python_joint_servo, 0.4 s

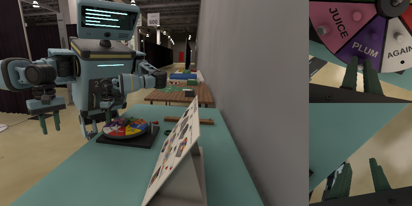R joints 101 75 -78 115 -92 92 32, 419 -393 169, 0 0 -100, 13 -99 0, 32. L joints 99 -4 -98 111 75 -88 -16, 261 -91 80, 0 0 -100, 74 -68 0, 12. Torso joints 446. Base. Camera 1121 -467 433, -74 62 -27, 64 77 0
right.servo_j([1.767, 1.314, -1.370, 2.013, -1.609, 1.605, 0.566])
right.gripper.move(0.032)
left.servo_j([1.730, -0.078, -1.707, 1.934, 1.317, -1.544, -0.284])
left.gripper.move(0.012)
torso.move(0.446)
base.move(0.000, 0.000, 0.000)

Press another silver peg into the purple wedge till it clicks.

right.servo_j([1.768, 1.313, -1.369, 2.011, -1.608, 1.606, 0.565])
left.servo_j([1.709, -0.078, -1.734, 1.916, 1.292, -1.524, -0.293])
left.gripper.move(0.000)
